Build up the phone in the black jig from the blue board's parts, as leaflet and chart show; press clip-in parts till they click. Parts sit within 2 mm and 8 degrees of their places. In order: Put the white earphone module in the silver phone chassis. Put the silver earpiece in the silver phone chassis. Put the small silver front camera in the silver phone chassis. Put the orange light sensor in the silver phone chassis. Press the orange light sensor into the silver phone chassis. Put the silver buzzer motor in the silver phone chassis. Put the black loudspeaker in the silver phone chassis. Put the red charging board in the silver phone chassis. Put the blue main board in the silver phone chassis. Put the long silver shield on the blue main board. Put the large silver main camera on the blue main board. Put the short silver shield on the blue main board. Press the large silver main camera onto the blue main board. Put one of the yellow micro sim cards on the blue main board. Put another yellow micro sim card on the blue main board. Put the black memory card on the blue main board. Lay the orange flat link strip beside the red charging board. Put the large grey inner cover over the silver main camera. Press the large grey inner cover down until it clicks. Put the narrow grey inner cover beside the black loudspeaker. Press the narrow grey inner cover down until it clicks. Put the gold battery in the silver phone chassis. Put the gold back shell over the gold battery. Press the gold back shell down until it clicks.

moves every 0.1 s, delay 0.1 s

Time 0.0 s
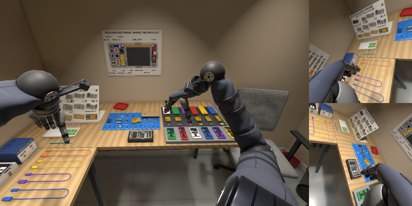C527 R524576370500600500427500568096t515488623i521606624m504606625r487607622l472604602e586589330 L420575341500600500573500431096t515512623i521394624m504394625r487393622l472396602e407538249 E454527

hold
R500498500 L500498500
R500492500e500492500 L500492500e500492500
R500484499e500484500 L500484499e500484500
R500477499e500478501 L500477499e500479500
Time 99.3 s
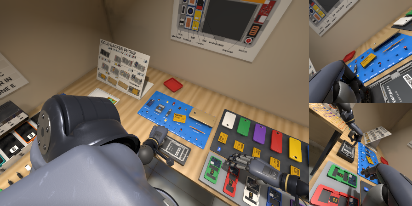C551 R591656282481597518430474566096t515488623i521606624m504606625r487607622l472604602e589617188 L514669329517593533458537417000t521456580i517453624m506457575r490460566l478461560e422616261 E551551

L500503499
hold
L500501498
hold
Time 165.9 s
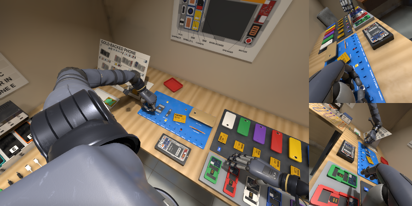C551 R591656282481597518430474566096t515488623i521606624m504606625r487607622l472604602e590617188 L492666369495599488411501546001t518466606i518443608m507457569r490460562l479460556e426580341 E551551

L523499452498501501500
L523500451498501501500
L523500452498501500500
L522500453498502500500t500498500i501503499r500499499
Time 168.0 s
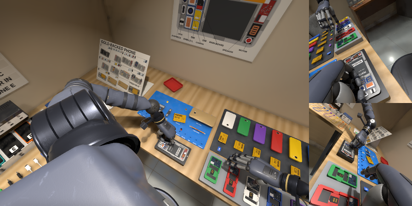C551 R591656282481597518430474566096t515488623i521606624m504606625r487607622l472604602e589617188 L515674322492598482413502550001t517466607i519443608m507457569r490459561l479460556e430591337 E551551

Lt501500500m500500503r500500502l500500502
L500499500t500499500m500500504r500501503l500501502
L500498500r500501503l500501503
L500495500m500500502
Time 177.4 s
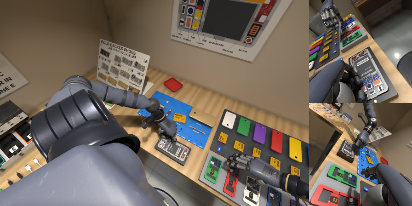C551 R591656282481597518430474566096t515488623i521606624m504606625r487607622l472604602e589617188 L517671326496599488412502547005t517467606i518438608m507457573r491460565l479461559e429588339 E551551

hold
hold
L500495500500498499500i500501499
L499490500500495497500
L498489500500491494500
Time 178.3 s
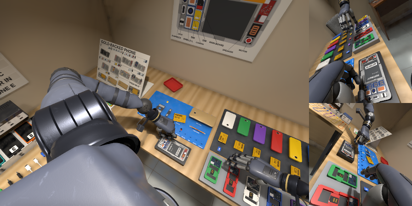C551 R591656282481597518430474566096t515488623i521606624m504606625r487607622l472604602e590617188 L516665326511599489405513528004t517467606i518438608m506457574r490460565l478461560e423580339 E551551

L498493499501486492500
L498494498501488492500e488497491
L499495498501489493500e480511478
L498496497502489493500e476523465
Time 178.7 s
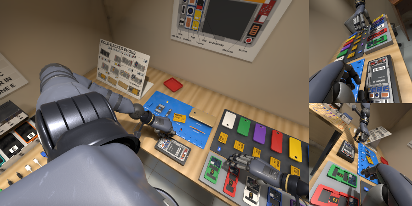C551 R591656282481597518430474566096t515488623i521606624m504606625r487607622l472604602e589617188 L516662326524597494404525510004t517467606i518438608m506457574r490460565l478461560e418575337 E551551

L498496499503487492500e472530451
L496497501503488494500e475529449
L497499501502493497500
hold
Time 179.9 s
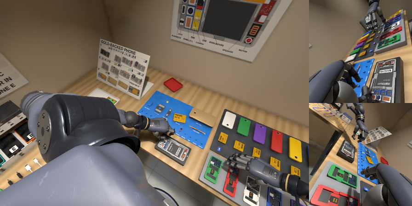C551 R591656282481597518430474566096t515488623i521606624m504606625r487607622l472604602e589617188 L515661326534594502406534495004t537458609i516421617m505456590r491462573l478461561e407587317 E551551

Lt515448467i510449479m499399500r492400522l485428530
Lt494460473i508480487m500433477r495419493l484426503
Lt491480484i503493494m500481489r499462482l489455486
Lt493495498i499503504m500502502r500490492
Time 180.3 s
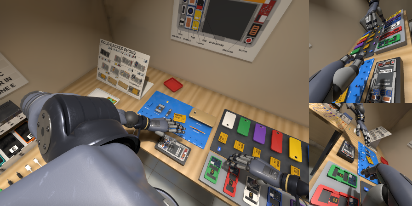C551 R591656282481597518430474566096t515488623i521606624m504606625r487607622l472604602e590617188 L515661326534594502406534495029t563400575i526360601m504351606r482364607l462389596e407587317 E551551

Lt497511508i492530522m499537519r501512507l499499498
Lt492525514i490564529m500583505r503562515l503530514
Lt481537511i493576519m502593470r506594486l512568501
Lt470544499i499559504m503562453r506578454l516572472
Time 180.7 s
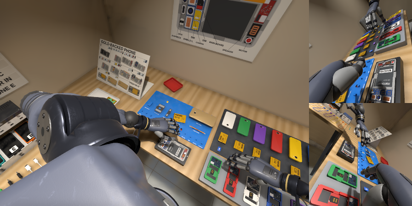C551 R591656282481597518430474566096t515488623i521606624m504606625r487607622l472604602e589617188 L515661326534594502406534495000t553414586i516404627m504416623r485403620l463400601e407587317 E551551

Lt474532493i501530497r503536451l509545460
Lt483520493l505511471
Lt492509497i500504499m500501494r501500492l503501488
Li500504499r500500497
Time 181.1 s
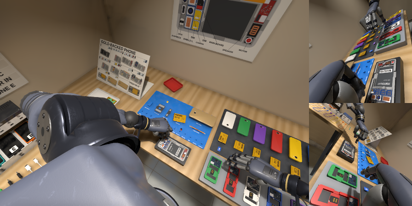C551 R591656282481597518430474566096t515488623i521606624m504606625r487607622l472604602e589617188 L515661326534594502406534495000t523453581i517447626m506456578r490460569l476461564e407587317 E551551

L498504495t498502500i501504499m500500497l501500497
L494509490i501503499
L491513486l500500499
L490515484i500501500
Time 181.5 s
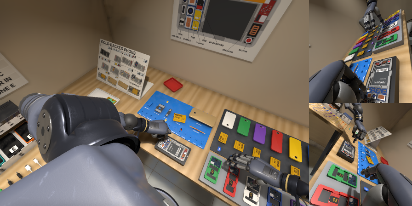C551 R591656282481597518430474566096t515488623i521606624m504606625r487607622l472604602e589617188 L514663323534594502406534495000t521455581i518452625m506456575r490460566l477461560e406587315 E551551

L492514486i500501500
L495512490i500501500
L497509495
L499506499
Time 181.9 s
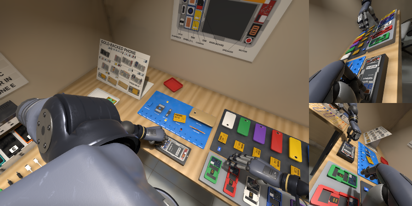C551 R591656282481597518430474566096t515488623i521606624m504606625r487607622l472604602e590617188 L511669318534594502406534495000t521455581i518452625m506456575r490460566l478461559e405589312 E551551

hold
hold
L500500500500498500500
L500500500500496500500
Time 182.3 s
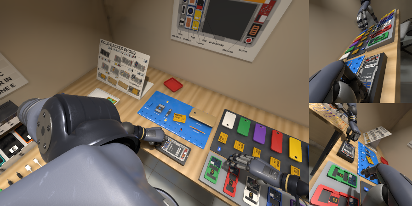C551 R591656282481597518430474566096t515488623i521606624m504606625r487607622l472604602e589617188 L511670318534594502406534494000t521455581i518452625m506456575r490460566l478461559e405590312 E551551

L500500499500496500500
Li499500500
L500498500
L500496501
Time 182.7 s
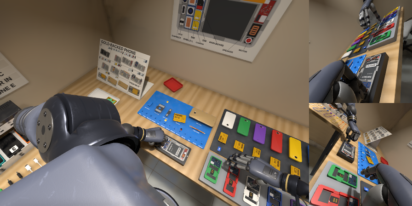C551 R591656282481597518430474566096t515488623i521606624m504606625r487607622l472604602e590617188 L511670318534594504407534490000t521455581i517452625m506456575r490460566l478461559e404593306 E551551

L500492500
L500488500
L500490499
hold
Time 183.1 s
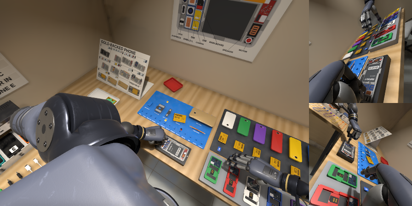C551 R591656282481597518430474566096t515488623i521606624m504606625r487607622l472604602e590617188 L511666318534594504407534491000t521455581i517452625m506456575r490460566l478461559e403591305 E551551

hold
hold
L503502505
L506504509
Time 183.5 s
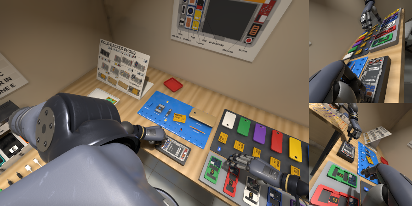C551 R591656282481597518430474566096t515488623i521606624m504606625r487607622l472604602e589617188 L511666318534594504407534490000t521455581i517452625m506456575r490460566l478461559e403591304 E551551

L506505510
L505505509
L503505505
L501505501
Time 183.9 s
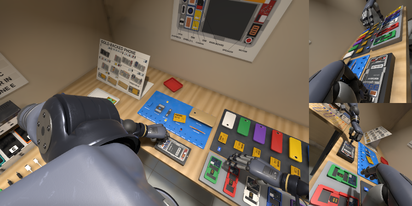C551 R591656282481597518430474566096t515488623i521606624m504606625r487607622l472604602e589617188 L513668322534594504407534490000t521455581i517452625m506456575r490460566l478461559e405592308 E551551

L500505499
L500504500
L500503500
hold
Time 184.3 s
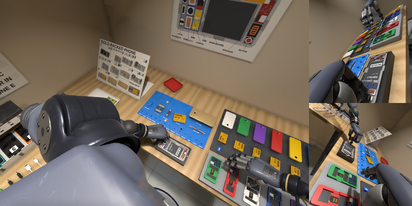C551 R591656282481597518430474566096t515488623i521606624m504606625r487607622l472604602e590617188 L513670322534594504407534490000t521455581i517452625m506456575r490460566l478461559e406593309 E551551

hold
hold
L500500500
L500497500
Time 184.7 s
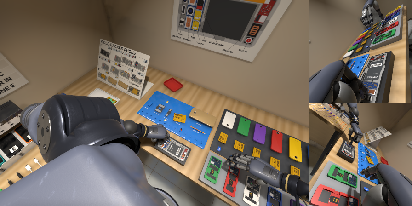C551 R591656282481597518430474566096t515488623i521606624m504606625r487607622l472604602e590617188 L513670322534594504407534490000t521455581i517452625m506456575r490460566l478461559e406593310 E551551

L500490500
L500485500
L499489500
hold
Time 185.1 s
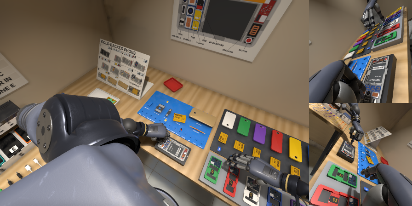C551 R591656282481597518430474566096t515488623i521606624m504606625r487607622l472604602e589617188 L513665322534594504407534490000t521455581i517452625m506456575r490460566l478461559e405592308 E551551

L500499500
hold
L501501500
L503504504
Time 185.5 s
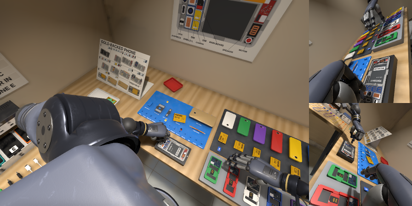C551 R591656282481597518430474566096t515488623i521606624m504606625r487607622l472604602e589617188 L513665322534594504407534490000t521455581i517452625m506456575r490460566l478461559e405592308 E551551

L505507508
L505507509
L504507508
L502507504
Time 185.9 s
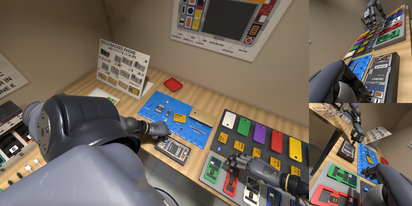C551 R591656282481597518430474566096t515488623i521606624m504606625r487607622l472604602e589617188 L515668325534594504407534490000t521455581i517452625m506456575r490460566l478461559e407593311 E551551

L501506501
L500505500
L500504500
hold
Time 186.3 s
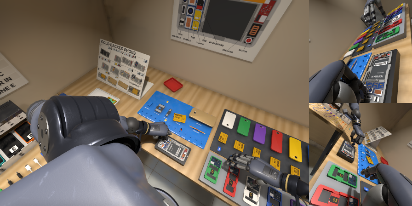C551 R591656282481597518430474566096t515488623i521606624m504606625r487607622l472604602e590617188 L516670326534594504407534490000t521455581i517452625m506456575r490460566l478461559e409593313 E551551

L500502500
hold
hold
L499500500
L499497500
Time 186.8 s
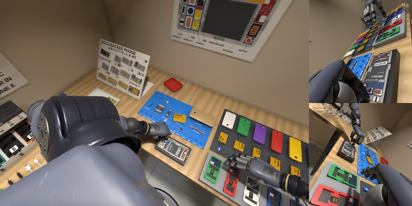C551 R591656282481597518430474566096t515488623i521606624m504606625r487607622l472604602e590617188 L516670326534594504407535490000t521455581i517452625m506456575r490460566l478461559e409593314 E551551

L500490500
L501485499
L500489499
hold
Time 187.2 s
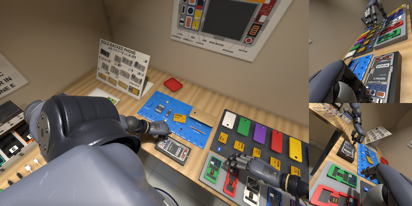C551 R591656282481597518430474566096t515488623i521606624m504606625r487607622l472604602e589617188 L515667326534594504407534490000t521455581i517452625m506456575r490460566l478461559e407592312 E551551

hold
hold
L500495500
L500490500
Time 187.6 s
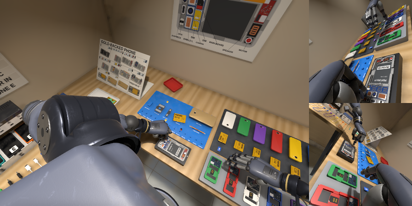C551 R591656282481597518430474566096t515488623i521606624m504606625r487607622l472604602e589617188 L515666326534594504407534490000t521455581i517452625m506456575r490460566l478461559e407592312 E551551

L500487500
L500488500
L500493500
L500497500
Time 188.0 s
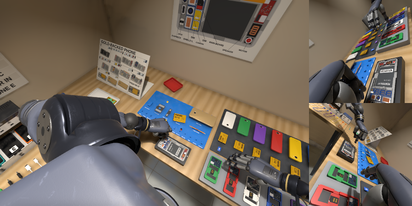C551 R591656282481597518430474566096t515488623i521606624m504606625r487607622l472604602e589617188 L515661326534594504407534490000t521455581i517452625m506456575r490460566l478461559e406591311 E551551

hold
hold
hold
Lt500500507i499492502
Lt498509529i497473504
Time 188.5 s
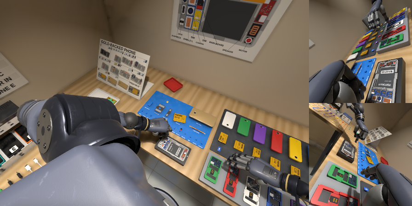C551 R591656282481597518430474566096t515488623i521606624m504606625r487607622l472604602e589617188 L515660326534594504407534490000t521455581i517452625m506456575r490460566l478461559e405590311 E551551

Lt496533542i497457502l501500500
Lt495551533i499454498
Lt497545514i501464495
Lt499527500i501479495
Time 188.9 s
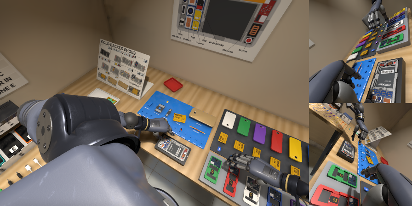C551 R591656282481597518430474566096t515488623i521606624m504606625r487607622l472604602e589617188 L515660326534594504407534490046t516494625i515410628m506456575r490460566l478461559e405590311 E551551

Lt499511498
hold
Lt500502500
hold
hold
